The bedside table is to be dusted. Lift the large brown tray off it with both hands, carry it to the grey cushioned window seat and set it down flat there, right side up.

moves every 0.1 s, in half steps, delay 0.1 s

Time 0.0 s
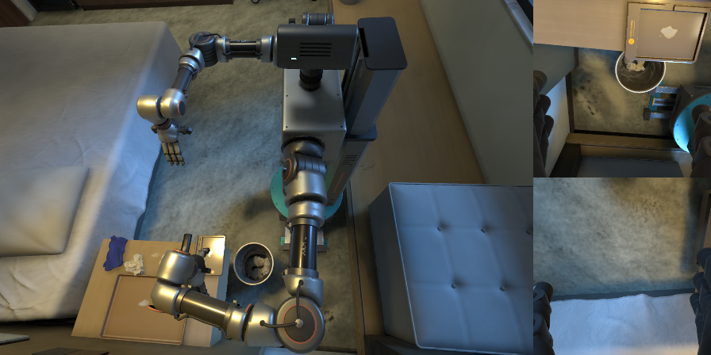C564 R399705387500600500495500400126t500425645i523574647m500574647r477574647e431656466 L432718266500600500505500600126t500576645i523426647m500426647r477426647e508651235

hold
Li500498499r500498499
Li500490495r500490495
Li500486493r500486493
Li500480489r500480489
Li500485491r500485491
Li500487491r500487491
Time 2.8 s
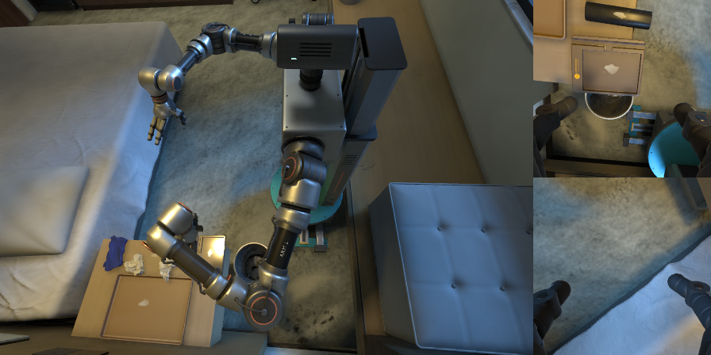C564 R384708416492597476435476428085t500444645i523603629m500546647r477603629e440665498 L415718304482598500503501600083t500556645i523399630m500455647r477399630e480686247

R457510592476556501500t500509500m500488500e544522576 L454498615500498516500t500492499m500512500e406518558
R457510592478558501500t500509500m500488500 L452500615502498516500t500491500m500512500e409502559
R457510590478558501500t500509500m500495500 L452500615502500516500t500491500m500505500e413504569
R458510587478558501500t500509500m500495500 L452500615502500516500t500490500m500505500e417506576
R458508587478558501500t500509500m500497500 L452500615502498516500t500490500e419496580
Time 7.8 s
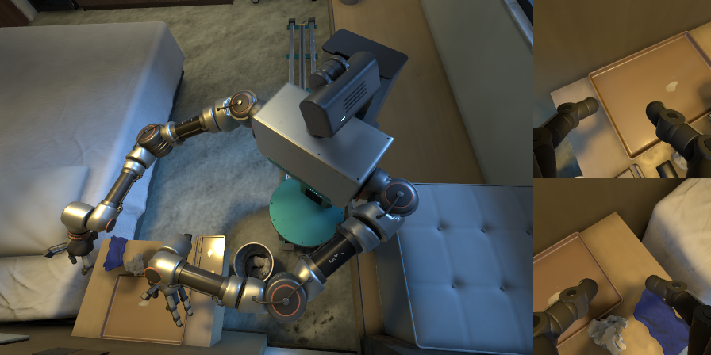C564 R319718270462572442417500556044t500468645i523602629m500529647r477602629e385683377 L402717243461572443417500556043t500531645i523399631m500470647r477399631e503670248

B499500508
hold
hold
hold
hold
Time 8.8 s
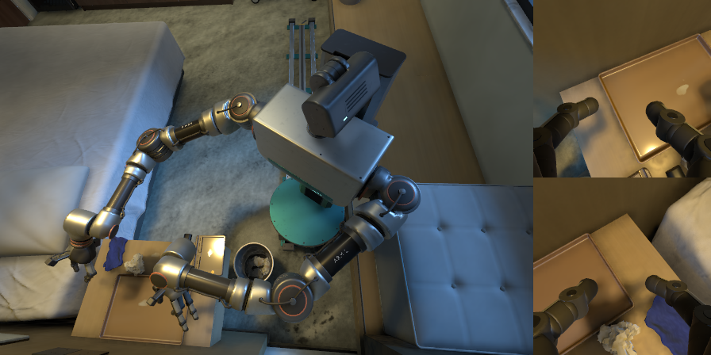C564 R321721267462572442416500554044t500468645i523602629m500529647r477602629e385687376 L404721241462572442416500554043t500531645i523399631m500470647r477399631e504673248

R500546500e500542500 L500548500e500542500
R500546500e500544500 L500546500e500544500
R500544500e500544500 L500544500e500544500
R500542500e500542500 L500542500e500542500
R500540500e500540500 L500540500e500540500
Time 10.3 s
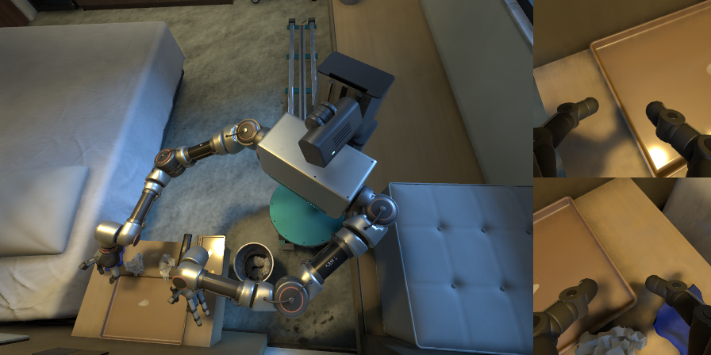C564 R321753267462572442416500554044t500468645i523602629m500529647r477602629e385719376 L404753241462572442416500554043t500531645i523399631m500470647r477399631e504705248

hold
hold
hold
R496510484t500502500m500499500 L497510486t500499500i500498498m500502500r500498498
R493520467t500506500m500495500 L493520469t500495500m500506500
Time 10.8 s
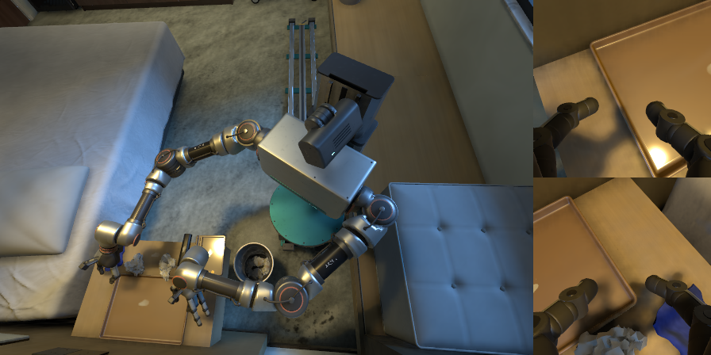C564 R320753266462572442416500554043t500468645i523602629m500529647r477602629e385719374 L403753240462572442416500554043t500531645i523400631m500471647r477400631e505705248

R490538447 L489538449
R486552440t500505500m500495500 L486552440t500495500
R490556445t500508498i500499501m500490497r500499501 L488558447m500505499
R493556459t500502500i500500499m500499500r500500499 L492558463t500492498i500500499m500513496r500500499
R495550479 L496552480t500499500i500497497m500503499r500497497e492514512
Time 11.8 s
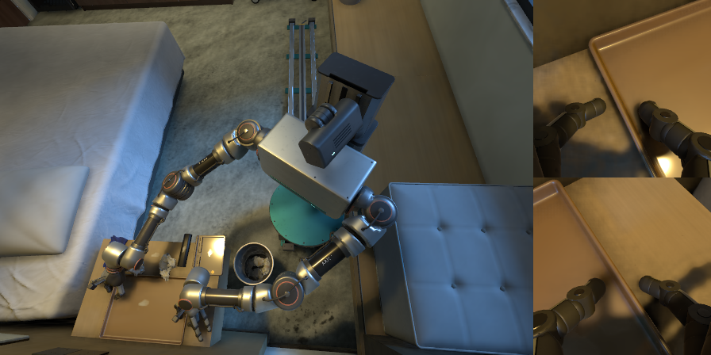C564 R318774251462572441416501554030t500475645i523598633m500523646r477598633e394725351 L400774226462572442416500554030t500525645i523402633m500477647r477398630e503713252

Ri500505496r500504496 Lr500499499
Rr500505496
Rt500503500m500498500r500505495 Lt500498500i500495496m500503500
Rt500505500m500495500 Lt500495500m500505500
Rr500503497 Lm500505500
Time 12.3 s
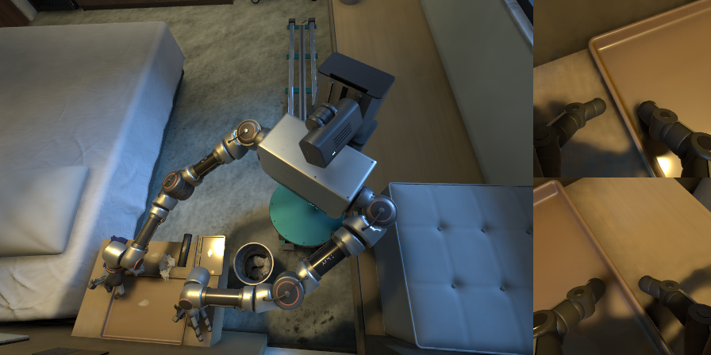C564 R318774251463571441416501554028t500476645i523601630m500522646r477599632e394725351 L400774227462572442416499554027t500524645i523400632m500479647r477397629e503713252

Rt500505500m500495500 L502506498t500495500m500505500
Rt500506500m500495500 Lt500495500m500505500
Rm500495500 Lt500495500m500505500
Rt500506499m500495500 Lt500495500m500505500
Rt500506499m500495500 Lt500494500m500505500
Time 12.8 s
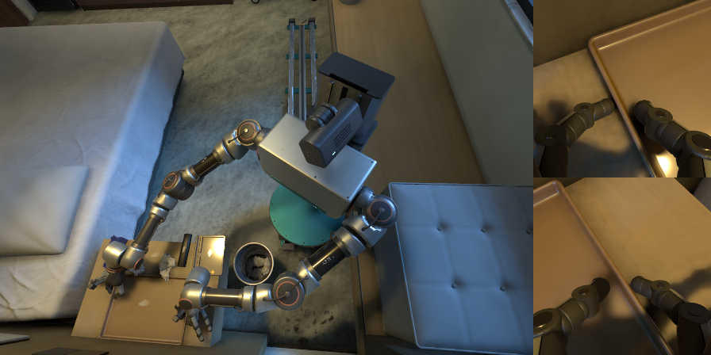C564 R318774251463571441416501554017t500480645i523601630m500514647r477599632e394725351 L400774227462572442416499554015t500519645i523398630m500486647r477397629e503713252

Rt500506499m500495500 Lt500494500m500505500
Rt500506500m500500499 Lt500494500m500506500
Rm500501500 L500508498t500494499m500500499
Rt500505500 L500508498t500493499
Rt500506500
Rt500506500 Lt500499499m500502499
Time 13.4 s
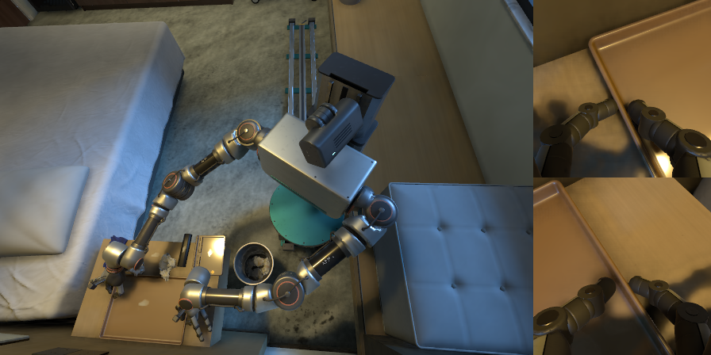C564 R318774251463571441416501554011t500486645i523601630m500514647r477599632e394725351 L400774227462572442416499554008t500513645i523398630m500488647r477397629e503713252

Rt500506499 Lt500489495i500501500m500519492r500503503
Rt500506499 Lt500479489i500503503m500533481r500505504
Rt500507497m500489496r500503497 Lt500472483i500506505m500540472r500506505
Rt500517491i500498502m500473486r500501500 Li500506505r500506505
Rt500526484i500495504m500461475r500497502 Li500507505r500506505
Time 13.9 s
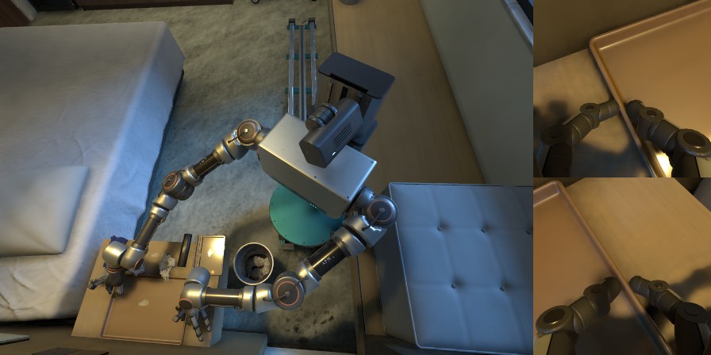C564 R318774251462571441416501554006t500490645i523601630m500513647r477599632e394725351 L400774226462572442416499554004t500512644i523402634m500491646r477402632e503713252

Rt500527482i500492506m500460472r500494504 Li500506504r500506505
R498508502t500526484i500493505r500494505 Li500504503r500507505
R498500502i500493505r500494505 L500498498i500505503
R498490500i500493504r500493505 L500488498
R498474500i500493504r500493505 L500474500i500502501r500507504
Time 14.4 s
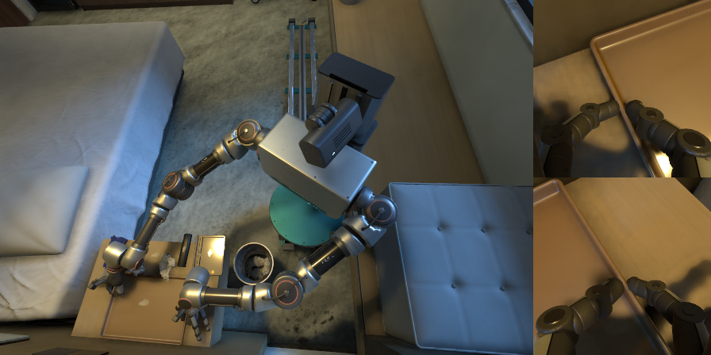C564 R318774252462572442416500554000t500493643i523593637m500511646r477596635e394725351 L400774226463572441415500553003t500512644i523411640m500491646r477406636e503713252

R498458500i500493504 L502460500i500503502r500507504
R498444500i500493504r500494504e486474511 L502446500i500504502r500507504
R498436502i500493504e483470514 L502438502i500503501r500507504
R504430507500500500500e482472522 L508434506r500507503
R513428513 L516432515i500502501
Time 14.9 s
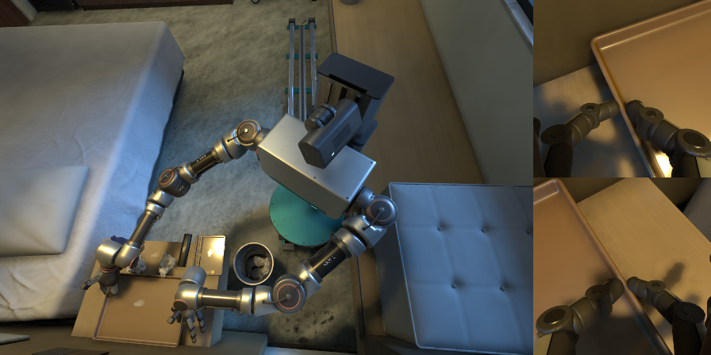C564 R318762252463572442416500554000t500493643i523581644m500511646r477586642e390719356 L400761226463572441415500553003t500512644i523417643m500491646r477418643e504705248

R531434528 L533438529i500504502r500504502
R549444544 L551448544
R565458559 L566460557
R574470565e484504600 L576474565
R575480567e488500595 L578484564
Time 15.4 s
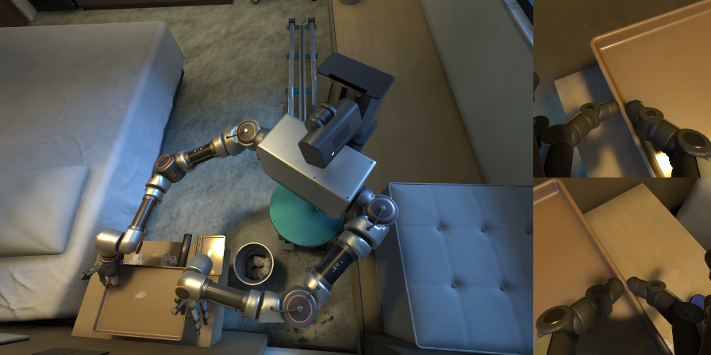C564 R329748261462572442416500554000t500493643i523579645m500511646r477585642e385718372 L411748236463572441416500554003t500512644i523421645m500491646r477422645e511699240

R569488562e494498583 L573492559
R554494547e497496560 L556496547
R534496533 L536500531
R516498517 L518500516
hold
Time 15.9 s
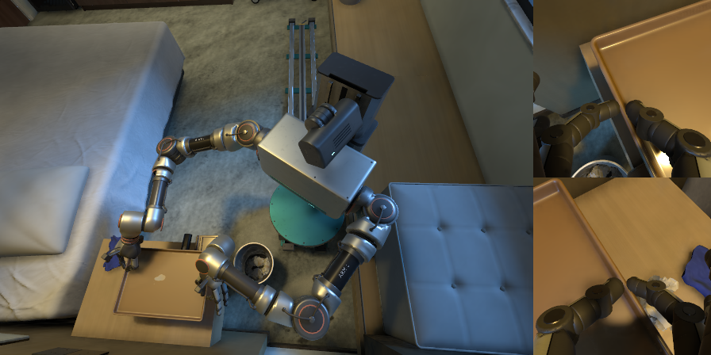C564 R345746275462572441416500554000t500493643i523579645m500511646r477585642e384718392 L428745249463572441415500553003t500512644i523421645m500491646r477423646e517698234

hold
L500500500
hold
B496497506
B489491516
B480486528
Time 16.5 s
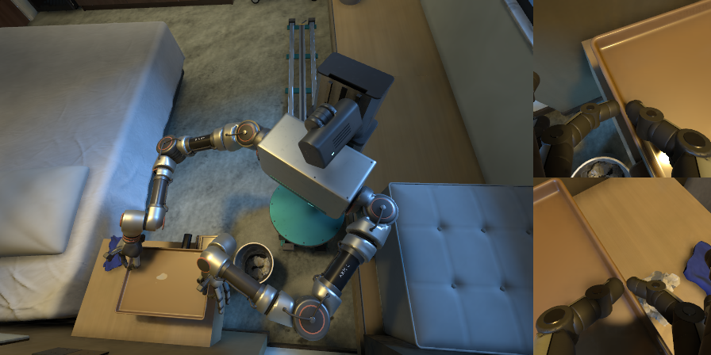C564 R347746274464572441415500553000t500493643i523579645m500511646r477585642e383718391 L430746250464572441415500552003t500512644i523421645m500491646r477423646e520698237

B471482539
B464477548
B457474556
B450473563
B444474569
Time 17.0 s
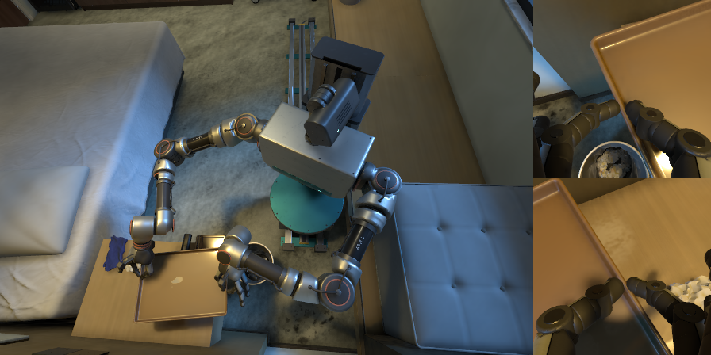C564 R367746265475572436407500537000t500493643i523579645m500511646r477585642e383718386 L453746255475572435407500536003t500512644i523421645m500491646r477423646e546698260

R498494502 B440476572
B438478573
B438481572
B439486570
B442491566
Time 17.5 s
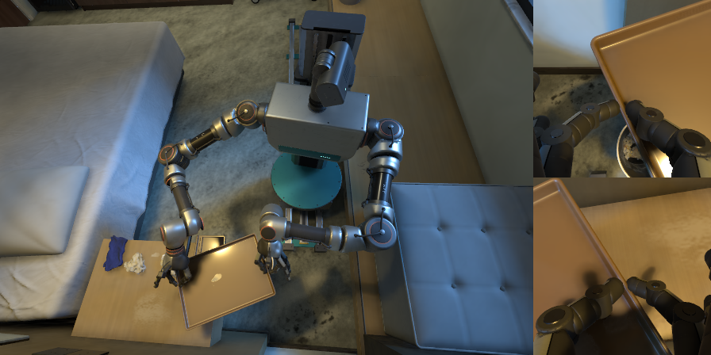C564 R404746259491572431401500513000t500493643i523579645m500511646r477585642e389718381 L490745271492572431401500512003t500512644i523421645m500491646r477423646e576698295

B448494559
B455497551
B463499543
B472500533
B482501522
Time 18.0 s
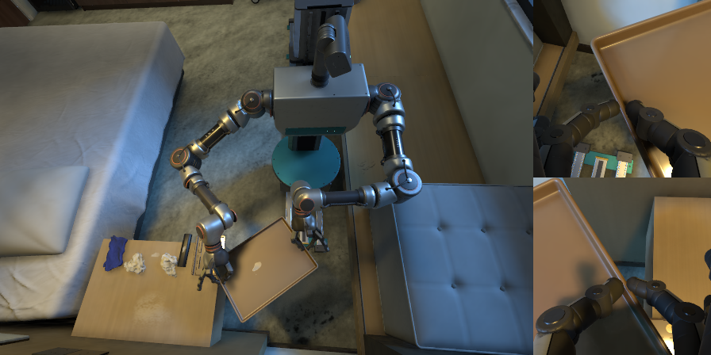C564 R446745261507572431401500489000t500493643i523579645m500511646r477585642e404718376 L527745293507572431401500489003t500512644i523421645m500491646r477423646e607698337

B492501510
B498500506
Rt500524485i500499500m500460471 B501500511
B501500521
B500500532
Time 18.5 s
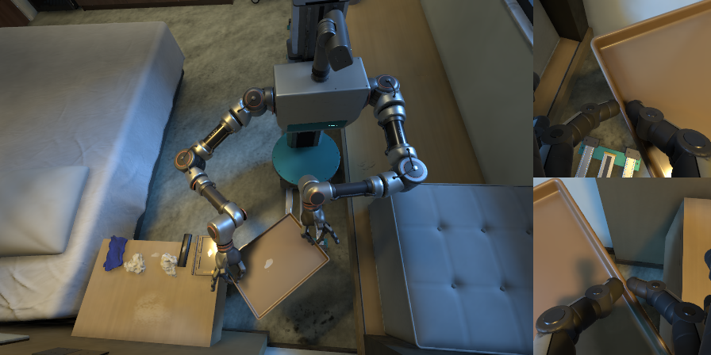C564 R456746260511572432401500484000t500493643i523578645m500511646r477585642e408718371 L535745295511572432401500484003t500512644i523421645m500491646r477423646e612698343

B499500542
B499500551
B499500558
B500500564
B500500570
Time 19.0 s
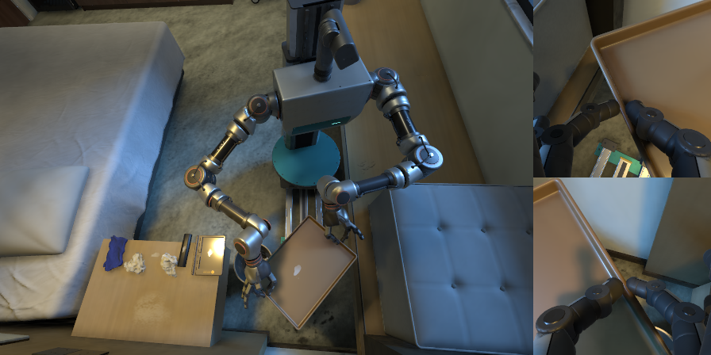C564 R493746247524572435406500466000t500493643i523578645m500511646r477585642e427718346 L563745297524572435406500466003t500512644i523421645m500491646r477423646e632698359

B500500574
B500500577
B500500578
B500500578
B500500576
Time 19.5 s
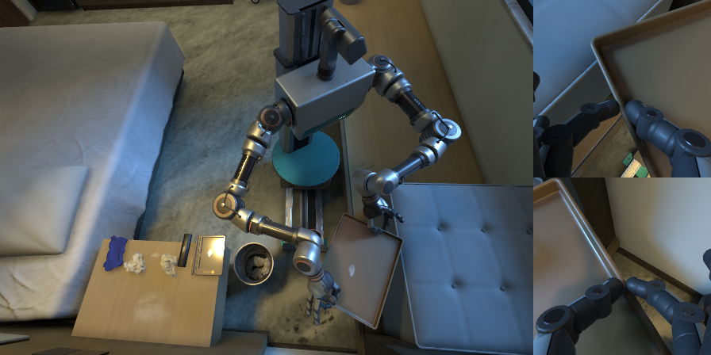C564 R554746241541572445420500440000t500493643i523578645m500511646r477585642e462718317 L607745309541572444420500440003t500512644i523421645m500491646r477423646e655698390

B500500573
B500500569
B500500564
B500500558
B500500550
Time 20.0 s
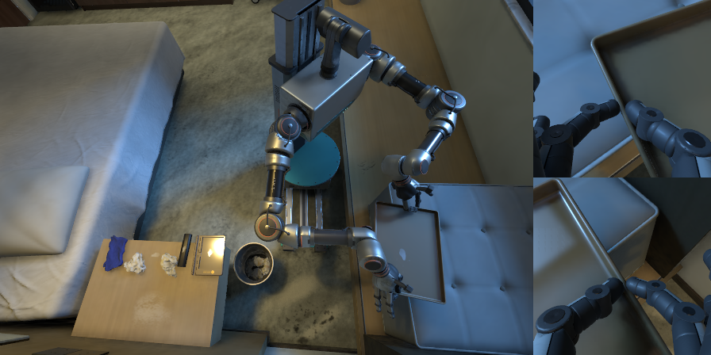C564 R604746251553572456437500423000t500493643i523578645m500511646r477585642e493718303 L639746330554572456437500422003t500512644i523421645m500491646r477423646e665698416

B500500541
B500500531
B500500521
B500500511
hold
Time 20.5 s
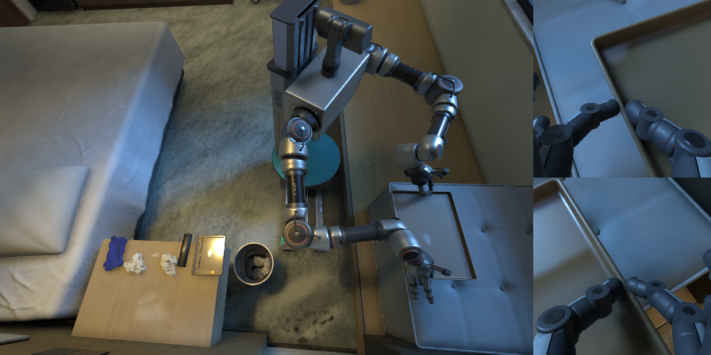C564 R633746262559572465449500414000t500493643i523578645m500511646r477585642e515718297 L656745346560572465449500414003t500512644i523421645m500491646r477423646e669698435

hold
hold
hold
R515502495500500500500 L515504495500500500500
R532508487 L536508486
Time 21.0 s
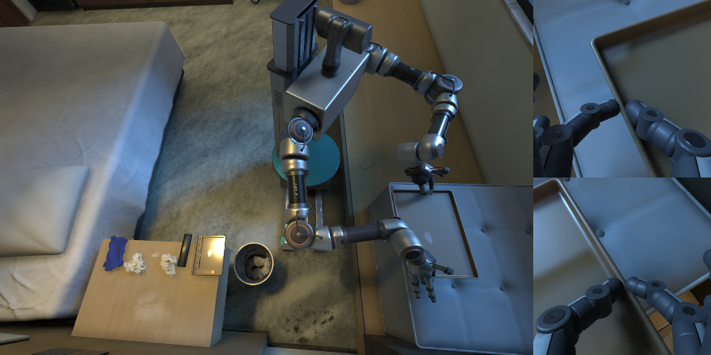C564 R633746262560572465449500414000t500493643i523578645m500511646r477585642e516719297 L656746345560572465449500414003t500512644i523421645m500491646r477423646e669698434

R556518477500502500500 L562518476500504500500
R579526468500504500500 L583528469
R594540462 L602540463
R600548461498504498500e615508528 L612550459498506500500
R594550462498504498500 L604552460
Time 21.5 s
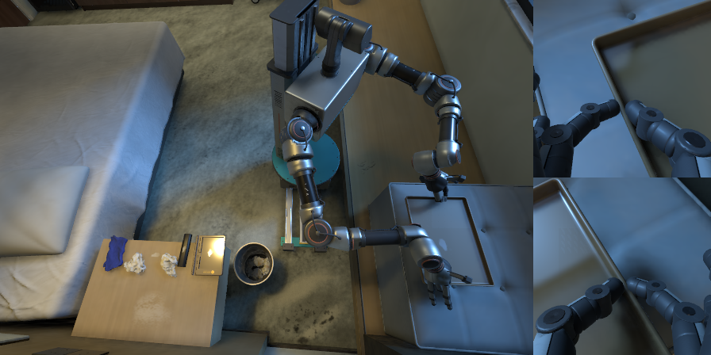C564 R651753255559573465449501414000t500493643i523578645m500511646r477585642e535722300 L674752338560572466450501414003t500512644i523421645m500491646r477423646e670701436

R583550467 L591552467498506498500
R562546476500504500500 L568546474
R541538483 L546540484
R519532492 L523532493
R503528497498502498500 L508530498
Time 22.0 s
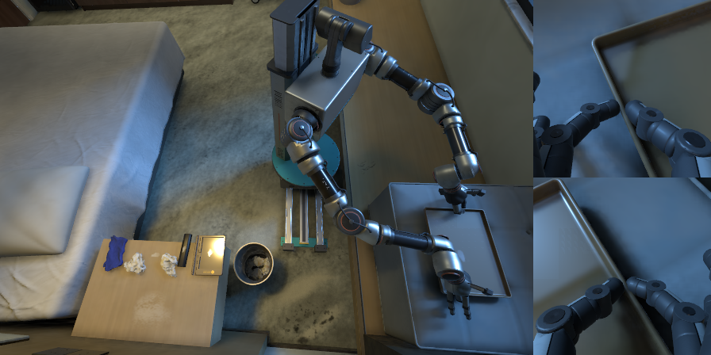C564 R671767247558573464447501415000t500493643i523578645m500511646r477585642e563723312 L696767330559572464448500415003t500512644i523421645m500491646r477423646e666709433

R498524498 L500524500
R498524498 L500526500
R500524498 L500526500
hold
Rt500523486i500499500m500459470
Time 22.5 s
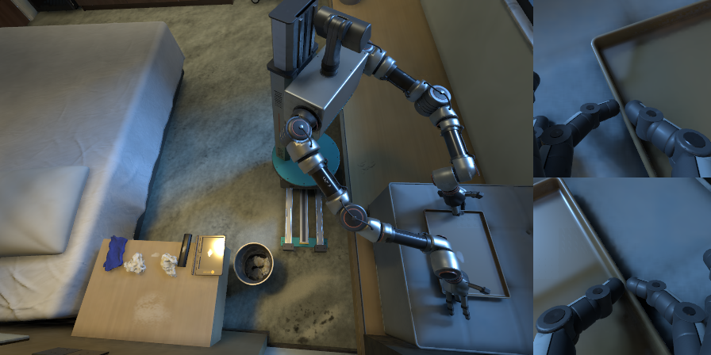C564 R671770247558572461447497415000t500493643i523578645m500511646r477586642e564724313 L696769330561571465447503415003t500512644i523421645m500491646r477422645e664710431

hold
R497520497t500518491m500467480r500499500 Lt500479489i500501500m500531481
R497522497t500506497i500501500m500488495r500499500 L502524500t500493497m500512495
Rt500499500m500501500r500500501 Lt500501500i500499500m500499500
R497524497t500499500r500501500 L502526502t500501500i500499500m500499500
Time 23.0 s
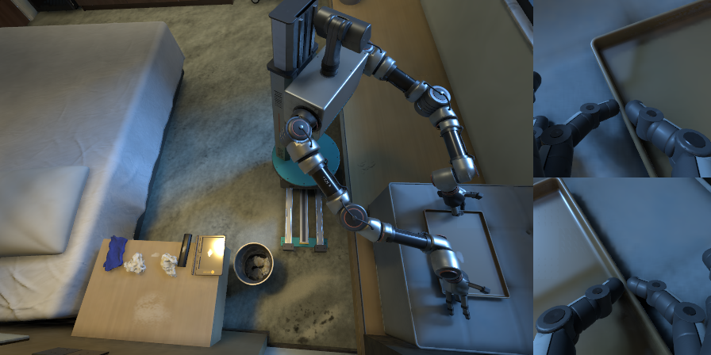C564 R671770247558572461447496415003t500492644i523578645m500513647r477587641e564724313 L696770330561571465447504416005t500513644i523421645m500490646r477421645e664710431

R497524497t500498500m500501500r500501500 L504526501t500502500m500498500r500501500
R497522497t500498500m500501499r500499501 L504524501t500502500m500498500
R497518497t500492500i500504498m500504499r500501499 L504518501t500506500i500496498m500494500r500497499
R497508497t500483501i500513493m500511499r500509493 L504508501t500512500i500487493m500487500r500488494
R495494497t500476501i500516491m500517500r500510493 L504494501t500516500i500486492m500484500r500486492
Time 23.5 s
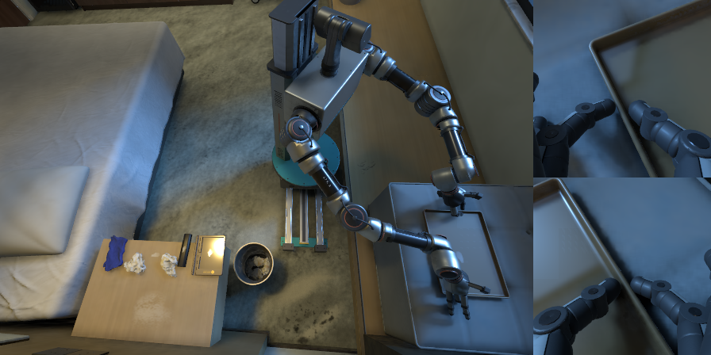C564 R672770247558572461447497415011t500488643i523580644m500516646r477587641e564724313 L696770330560572465446504416014t500517645i523419644m500485646r477419644e664710431

R495470497t500478501i500515490m500518501r500516487 L504468501t500519500i500488492m500482500r500486491
R494442501t500480500i500512491m500518500r500515487e479474478 L497442503t500520500m500482500r500485488
R486424509i500508493m500511500r500507494e467470471 L488426509t500514500i500496496r500489492
R475420516t500492500i500505496r500504496e454476467 L477420515i500496496
R461422525i500503498r500504496e441482464 L462422523i500496497
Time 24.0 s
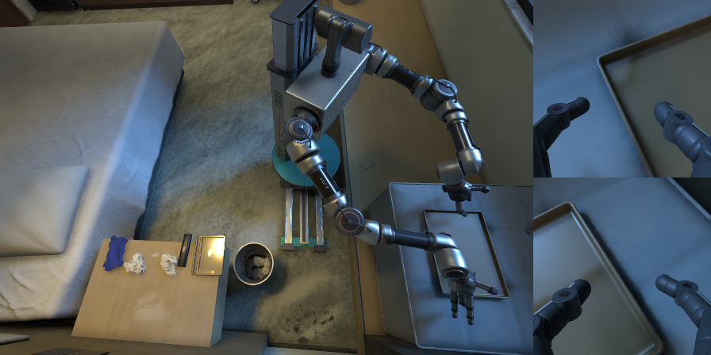C564 R668755249558572462446500416063t500460645i523601631m500540646r477598633e557719306 L694754332559572463447500415063t500541645i523407637m500460647r477398629e669702436

R450428532r500504496e433486466 L451428529i500495496
R446442533r500504496e434486470 L446442533
R450458532e444494478 L450458532i500496497
R462474523e456496485 L462474523i500496497
R477486515t500499500i500501499 L476486514i500496497
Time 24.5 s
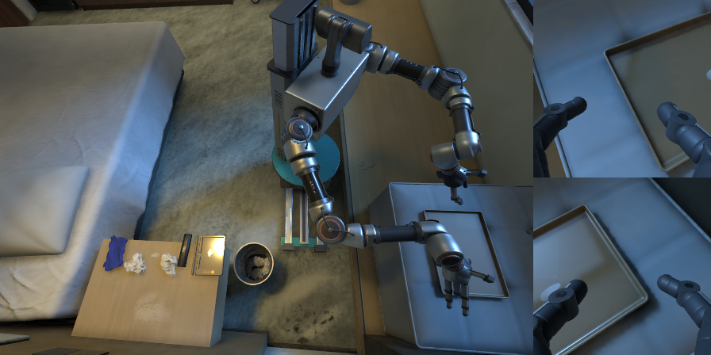C564 R655740257559572462446500416065t500458645i523602630m500540646r477598633e540716299 L681740340559571462447499415065t500542645i523402634m500459646r477397629e673694441

R489494507r500504496 L489496507i500496496
Li500496496
R500502500
L500500498
Rr500504496
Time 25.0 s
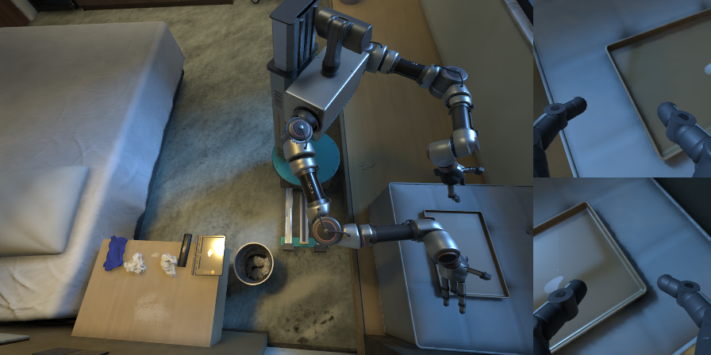C564 R654739258559572463446500416065t500458645i523601630m500540646r477598634e539716299 L679739341559572463447500415065t500542645i523398629m500459646r477397629e674694441

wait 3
Rr500504497
hold
hold
Rr500504496
hold
Rr500504497
Rr500503498
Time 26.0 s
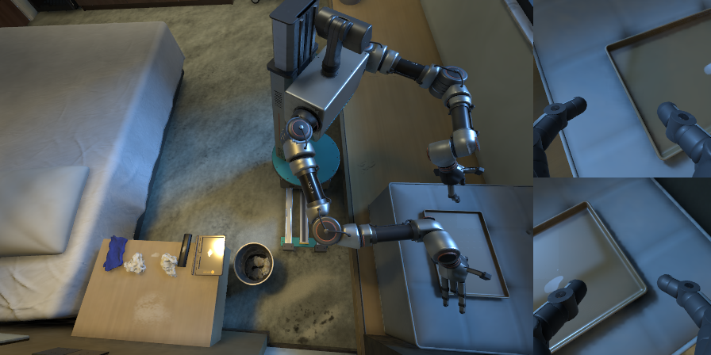C564 R654739258558572463446500416065t500458645i523601630m500540646r477599632e539716299 L679739341559572463447500415065t500542645i523397629m500459646r477397629e673694441

Rr500503497
hold
Rr500502498
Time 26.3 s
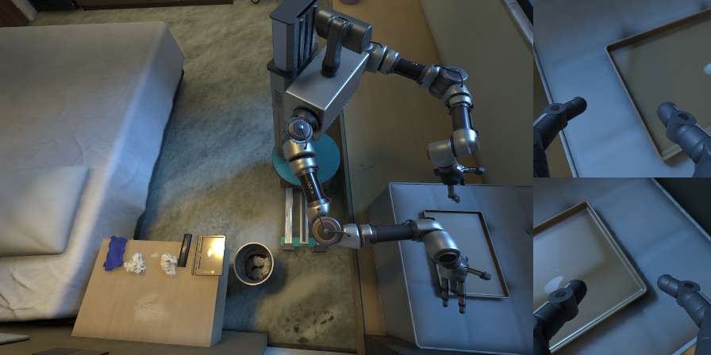C564 R654739258558572463446500416065t500458645i523601630m500540646r477602630e539716299 L679739341559572463447500415065t500542645i523397629m500459646r477397629e673694441

done
